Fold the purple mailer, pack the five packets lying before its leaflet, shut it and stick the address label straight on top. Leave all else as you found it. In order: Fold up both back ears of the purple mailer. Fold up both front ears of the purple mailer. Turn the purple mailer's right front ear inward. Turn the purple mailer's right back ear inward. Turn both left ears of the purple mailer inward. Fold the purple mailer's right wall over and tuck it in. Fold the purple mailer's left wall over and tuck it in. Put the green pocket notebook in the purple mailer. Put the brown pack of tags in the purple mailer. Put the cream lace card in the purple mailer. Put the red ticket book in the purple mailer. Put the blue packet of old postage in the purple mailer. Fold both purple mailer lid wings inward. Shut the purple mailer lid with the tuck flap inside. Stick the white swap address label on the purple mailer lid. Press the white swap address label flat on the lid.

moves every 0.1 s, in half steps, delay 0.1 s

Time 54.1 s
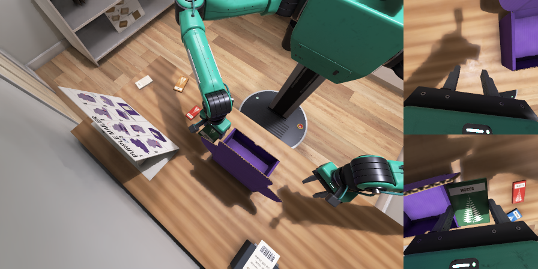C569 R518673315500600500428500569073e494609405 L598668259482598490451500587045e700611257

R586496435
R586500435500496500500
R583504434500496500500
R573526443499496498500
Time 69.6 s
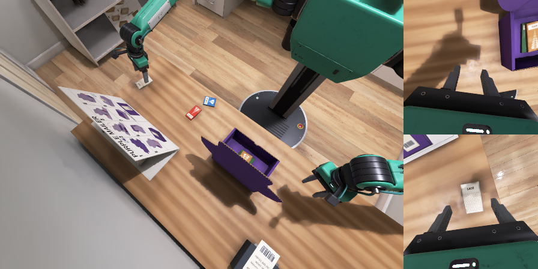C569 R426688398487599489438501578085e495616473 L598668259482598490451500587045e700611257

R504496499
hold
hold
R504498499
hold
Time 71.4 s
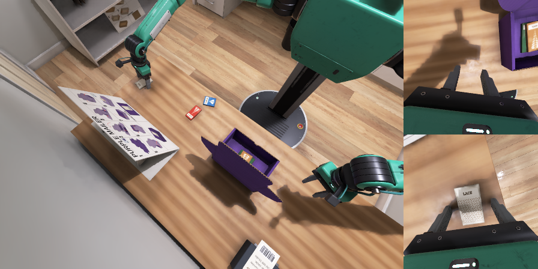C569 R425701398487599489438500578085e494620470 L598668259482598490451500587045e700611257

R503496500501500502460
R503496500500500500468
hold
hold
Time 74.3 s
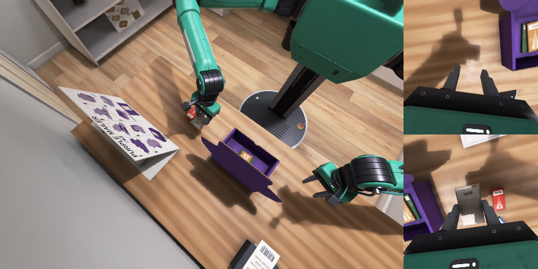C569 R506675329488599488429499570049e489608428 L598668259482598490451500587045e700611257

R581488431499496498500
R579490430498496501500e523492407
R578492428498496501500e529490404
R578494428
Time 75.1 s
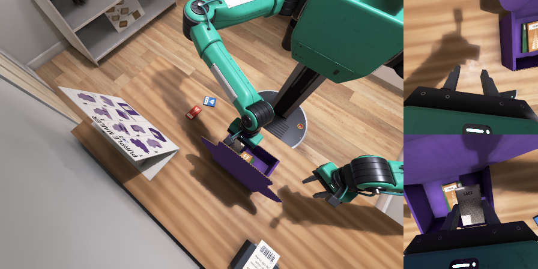C569 R538672300489599488426500567049e501607390 L598668259482598490451500587045e700610257

R547546457
R523566478
R506578495
R501578502
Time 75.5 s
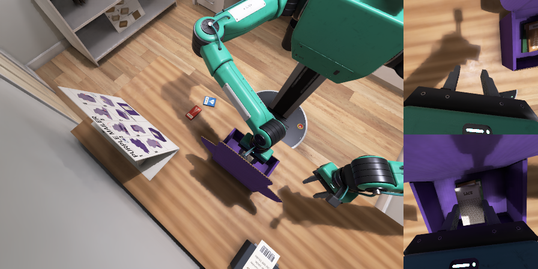C569 R548682290488599487425500566049e508612377 L598668259482598490451500587045e700610257

R498558504
R500530503500498500518
R500510503
hold
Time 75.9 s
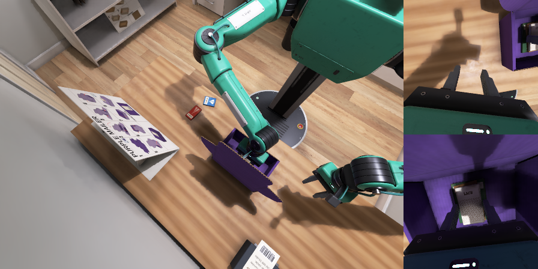C569 R548695289489599487424500565063e509619376 L598668259482598490451500587045e700610257

hold
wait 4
R500498506
hold
R498498504
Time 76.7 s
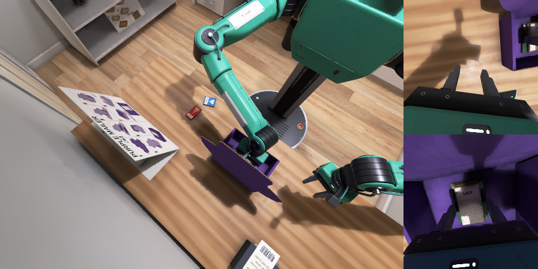C569 R548695290489599487424500565067e509619376 L598668259482598490451500587045e700610257

hold
hold
R500454503
R497412505500502500509
R487396519e485440523
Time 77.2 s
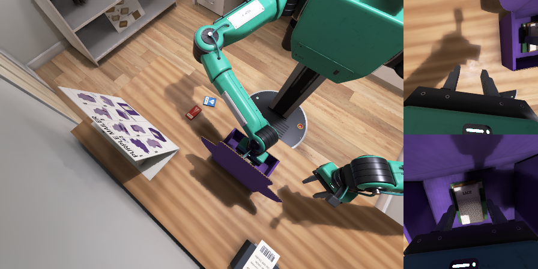C569 R548692290489599487424500565067e508618377 L598668259482598490451500587045e700611257

R474414538502500499500
R456442559503500497500
R440472575505502496500
R434490583505502493500
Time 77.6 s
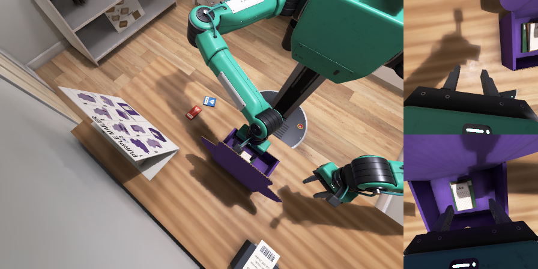C569 R543674297489599488424500565076e503607385 L598668259482598490451500587045e700611257

R433494585505502493500
R434500585506502495500
R432506584506502498500
R434516580506502498500
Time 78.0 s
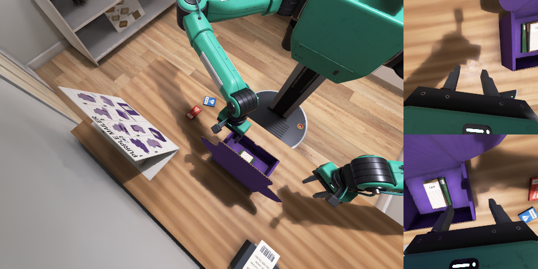C569 R528673314493599491425501566076e494608405 L598668259482598490451500587045e700611257

R434524580506502495500e481512579
R434530580506502495500e485510578
R434532577505502496500
R436532576505502496500
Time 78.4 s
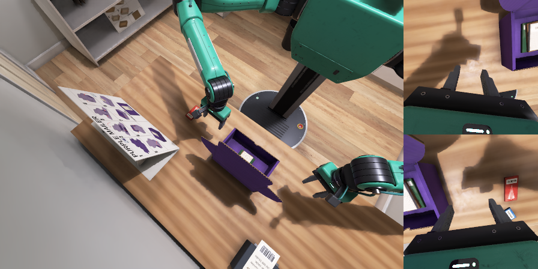C569 R513678331496600495426500568076e489610423 L598668259482598490451500587045e700611257

R436532576505502496500
R436532576505502496500
R439530570505502496500
R462518545
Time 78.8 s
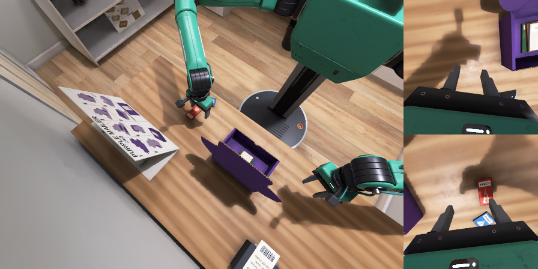C569 R499685347499600498427500568076e488614440 L598668259482598490451500587045e700611257

R489506518
R501498502
hold
hold
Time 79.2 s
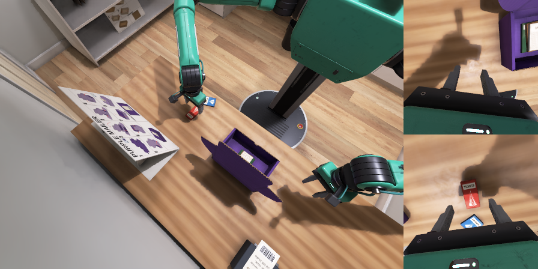C569 R494688353500600499427500569076e489615445 L598668259482598490451500587045e700611257

hold
R503498500
hold
hold
hold
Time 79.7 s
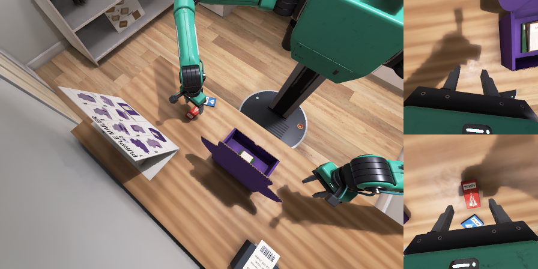C569 R494688352500600500427500569076e489615445 L598668259482598490451500587045e700611257

R500530503
R498560504500498500500e498516486
R498562504
R498542501
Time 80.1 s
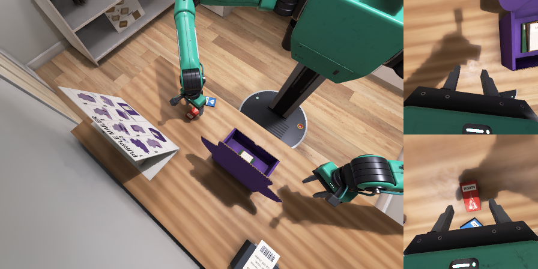C569 R494694353500600500427500568076e489617444 L598668259482598490451500587045e700611257

R501526502
R501514502
R501506502
hold
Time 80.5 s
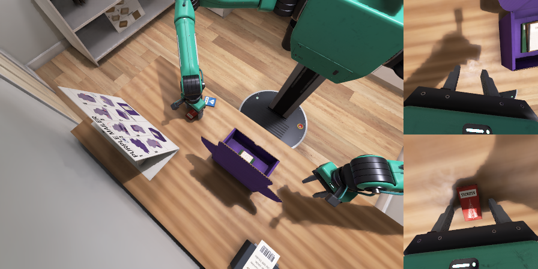C569 R493701353500600500427500568076e489619443 L598668259482598490451500587045e700611257

hold
R501496502500500500460
R501496502500500500460
R501498502500500500465
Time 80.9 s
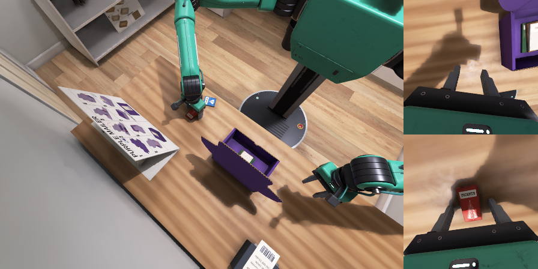C569 R493702353500600500427500568068e489619443 L598668259482598490451500587045e700611257

hold
hold
hold
R503498500500500500493
R503498500500500500504
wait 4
R501488502
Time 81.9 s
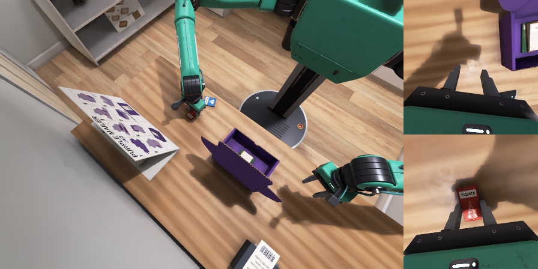C569 R493702353500600500427500568039e489619443 L598668259482598490451500587045e700611257

R502470499
R508440494
R517416483
R537422463
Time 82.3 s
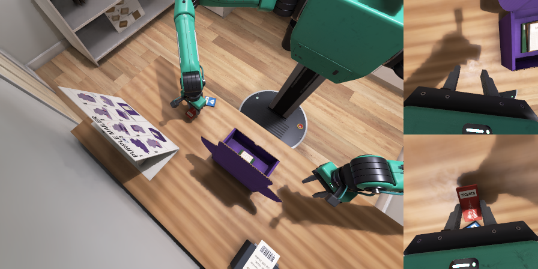C569 R494693352500600500427500568039e489617444 L598668259482598490451500587045e700611257

R554442441
R565458429501498502500e501480418
R567464425e506478408
R568466426500498500500
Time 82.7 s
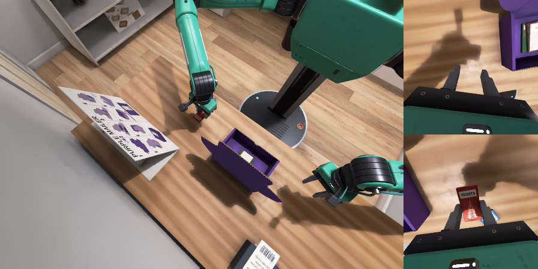C569 R506681339500600500426499568039e489612433 L598668259482598490451500587045e700611257

R570466428
R568466426
R567472425499498498500
R569480423e529492407
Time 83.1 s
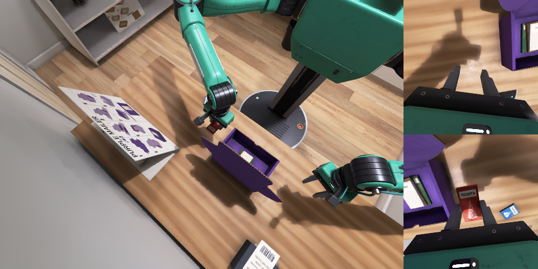C569 R521674323500600501426500567039e491609414 L598668259482598490451500587045e700611257

R570488422498498501500e535494405
R569494420e540496405
R567498422
R567504422500498500500
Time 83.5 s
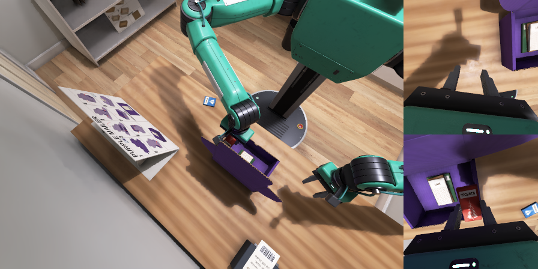C569 R535672305500600501425499566039e498607394 L598668259482598490451500587045e700610257

R564514427
R548538446497498500500
R530562467
R512576487
